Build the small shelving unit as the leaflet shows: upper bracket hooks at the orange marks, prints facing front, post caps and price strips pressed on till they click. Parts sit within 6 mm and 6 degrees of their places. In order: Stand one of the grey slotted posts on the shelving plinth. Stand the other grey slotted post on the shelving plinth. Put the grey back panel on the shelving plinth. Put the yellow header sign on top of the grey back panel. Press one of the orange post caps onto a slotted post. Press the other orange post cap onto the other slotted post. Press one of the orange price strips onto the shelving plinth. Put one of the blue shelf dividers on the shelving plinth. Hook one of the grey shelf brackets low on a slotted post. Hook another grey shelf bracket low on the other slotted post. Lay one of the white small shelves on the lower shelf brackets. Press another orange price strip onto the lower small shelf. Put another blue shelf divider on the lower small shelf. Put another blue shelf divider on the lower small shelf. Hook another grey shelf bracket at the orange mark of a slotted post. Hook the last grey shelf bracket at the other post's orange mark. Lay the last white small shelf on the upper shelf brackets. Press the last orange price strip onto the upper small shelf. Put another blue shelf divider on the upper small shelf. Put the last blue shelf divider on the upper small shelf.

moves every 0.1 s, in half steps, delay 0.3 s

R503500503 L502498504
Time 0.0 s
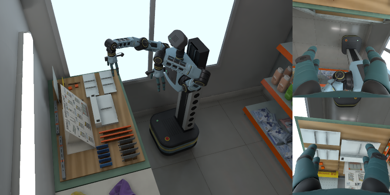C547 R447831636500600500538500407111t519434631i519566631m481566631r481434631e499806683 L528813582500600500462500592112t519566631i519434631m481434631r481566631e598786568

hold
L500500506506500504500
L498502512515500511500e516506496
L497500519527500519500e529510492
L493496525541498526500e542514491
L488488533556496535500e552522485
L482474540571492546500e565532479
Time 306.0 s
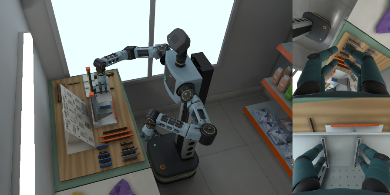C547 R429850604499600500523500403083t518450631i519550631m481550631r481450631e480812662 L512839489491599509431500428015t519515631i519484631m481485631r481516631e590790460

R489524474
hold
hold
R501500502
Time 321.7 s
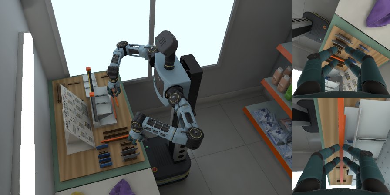C547 R449853592497600498404497473003t518491630i519510631m481510630r481491630e465807668 L494839482491599509431500428015t519515631i519484631m481485631r481516631e571790454

R491510499
R498502501501500502500
hold
hold
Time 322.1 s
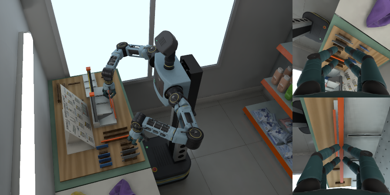C547 R442858593497600498403496477003t518491630i519510631m481510630r481491630e465808667 L494839482491599509431500428015t519515631i519484631m481485631r481516631e571790454

R497502499
R495506498i500459467m500462471
R495506498
hold
hold
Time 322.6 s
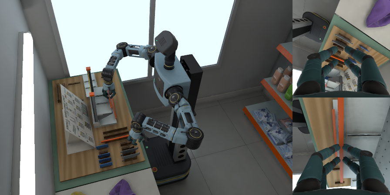C547 R441858593496600499403496477003t518491630i519510631m481510630r481491630e465808667 L494839482491599509431500428015t519515631i519484631m481485631r481516631e571790454

R501500502
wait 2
R501504502
R501508502
R501512502
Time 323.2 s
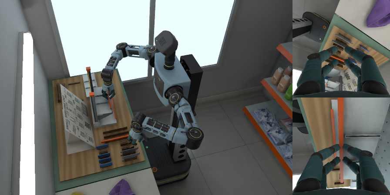C547 R440859592496600499403496477003t518491630i519510631m481510630r481491630e465809666 L494839482491599509431500428015t519515631i519484631m481485631r481516631e571790454

R503512501
R503510501
hold
hold
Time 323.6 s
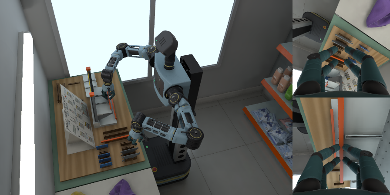C547 R440861592496600499403496477003t518491630i519510631m481510630r481491630e465809666 L494839482491599509431500428015t519515631i519484631m481485631r481516631e571790454

R501508502r500536473
R501514502
R501518502500502500500
R501522502
R501524502
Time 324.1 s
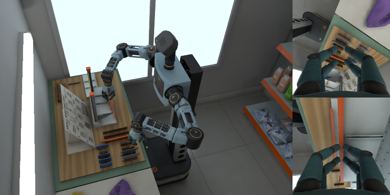C547 R440862592496600499403496477002t518491630i519510631m481510630r481491630e465810666 L494839482491599509431500428015t519515631i519484631m481485631r481516631e571790454

Rt500528483i500460469r500537471
hold
hold
R499510503
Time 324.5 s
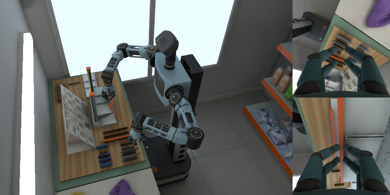C547 R441862592495600498403495477002t518491630i519510631m481510630r481491630e465810666 L494839482491599509431500428015t519515631i519484631m481485631r481516631e571790454

R499502503t500521488i500468479m500469480r500529481
R499500503t500508497i500488495m500488495r500511495
Rt500499500i500501500m500501500r500499500
Rt500497500i500503500m500503500r500497500
Rt500496500i500505500m500505500r500496500
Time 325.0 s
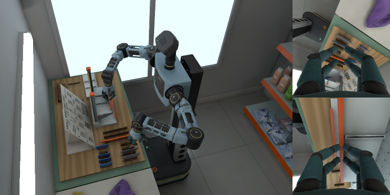C547 R440862592496600498403495477003t518491630i519510631m481510630r481491630e465810666 L494839482491599509431500428015t519515631i519484631m481485631r481516631e571790454

Rt500494500i500507500m500507500r500494500
Rt500494500r500493500
Rm500503500r500495500
R503496503
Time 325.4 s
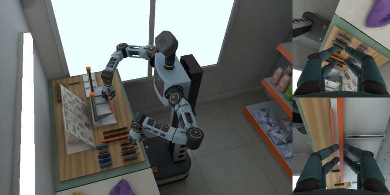C547 R440862592496600499403496478009t518487630i519513631m481513630r481488630e465810666 L494839482491599509431500428015t519515631i519484631m481485631r481516631e571790454

R505476502t500500501r500499501
R505456502t500500501
R504442500
R503442501
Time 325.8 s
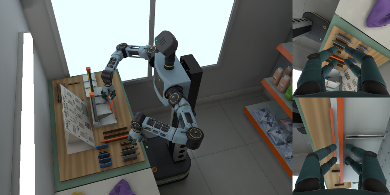C547 R440862592496600499403496478020t518482630i519518631m481518631r481482630e465810666 L494839482491599509431500428015t519515631i519484631m481485631r481516631e571790454

R503460501m500500501
hold
hold
hold
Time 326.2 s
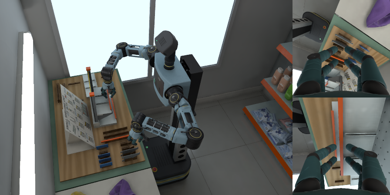C547 R441854592496600498403495478021t518481631i519519631m481518631r481481631e465808666 L494839482491599509431500428015t519515631i519484631m481485631r481516631e571790454

hold
hold
B500507505
B499518513
B499530522
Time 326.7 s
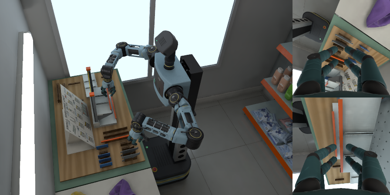C547 R441852592496600499403496478021t518481631i519519631m481518631r481481631e464807666 L494839482491599509431500428015t519515631i519484631m481485631r481516631e571790454

R506496489 B498540530
B498548536
B497553539
R503498503 B497555540
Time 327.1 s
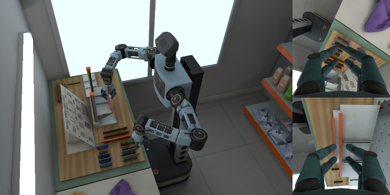C547 R442852582496600498403496474021t518481631i519519631m481518631r481481631e464807655 L499839475491599508434500425015t519515631i519484631m481485631r481516631e579790447

B497553540
B497549537
B498542531
B498533524
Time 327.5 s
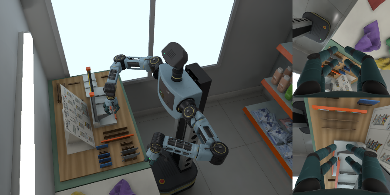C547 R452852546496600498407496463021t518481631i519519631m481518631r481481631e464807623 L521839446490599507443500418015t519515631i519484631m481485631r481516631e602790430

B499521516
B500509507
hold
hold
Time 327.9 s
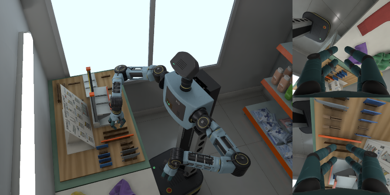C547 R463852518496600498411496454021t518481631i519519631m481518631r481481631e467807596 L542839425489599507451500413015t519515631i519484631m481485631r481516631e623790417

hold
hold
hold
hold
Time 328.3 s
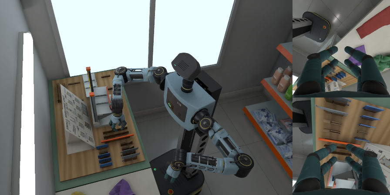C547 R463852516497600497412496453021t518481631i519519631m481518631r481481631e468807593 L543839424489599506452500412015t519515631i519484631m481485631r481516631e626790416

hold
hold
R502506499500492500500
R506512493500482500500
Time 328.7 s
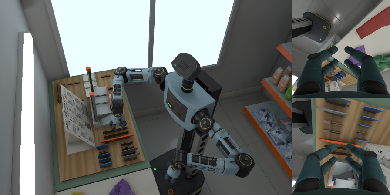C547 R464852515496600498412496453021t518481631i519519631m481518631r481481631e467807593 L544839423489599506452500412015t519515631i519484631m481485631r481516631e626790416

R510520487500470500500
R510526483502462499500
R512530482502456499500
R511532480502452499500
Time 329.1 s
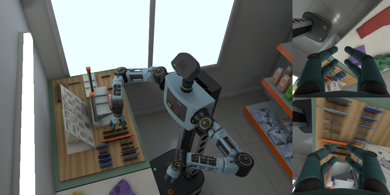C547 R464853515497600498414496450021t518481631i519519631m481518631r481481631e467807592 L544839423489599506452500412015t519515631i519484631m481485631r481516631e626790416

R510532478500452500500
R505532476500452500500
R499534477500452500500
R491534473500452500500t500501500m500498500r500501500
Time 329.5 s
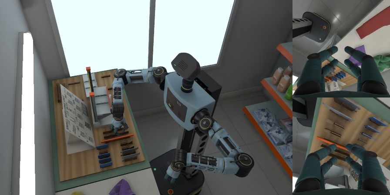C547 R466857512498600498428497431021t518481631i519519631m481518631r481481631e467809589 L544839423489599506452500412015t519515631i519484631m481485631r481516631e626790416

R483532470500452500500t500505498i500493498m500492497r500507498
R476532469500450500500t500502500i500497500m500498500r500503500
R468532466500450500500t500506498i500492497m500491497r500509497
R459532465501452502500t500499501i500501501m500501501r500499501
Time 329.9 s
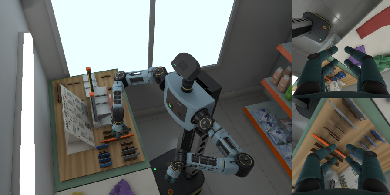C547 R466863507499600498449498414021t518482631i519519631m481518631r481481631e467811585 L544839423489599506452500412015t519515631i519484631m481485631r481516631e626790416

R452532462501452502500m500502501
R444532460500452500500
R437532459500452500500
R434532456500452500500r500499500
